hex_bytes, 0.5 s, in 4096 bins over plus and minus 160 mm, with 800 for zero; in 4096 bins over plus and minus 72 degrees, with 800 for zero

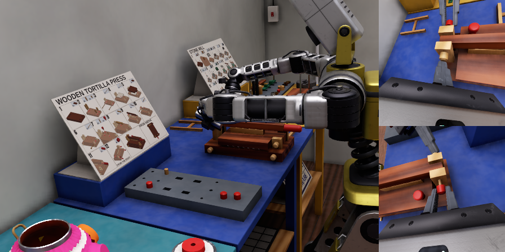R 106 532 1623, -33 71 -62, -88 0 47, 20. L 44 532 1505, 5 67 74, 80 41 -43, 0. Base. Camera 643, -3 33 95, 100 9 0

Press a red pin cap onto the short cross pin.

86F80086E80480E802FFF80A7FA80E800800800FFF800800800
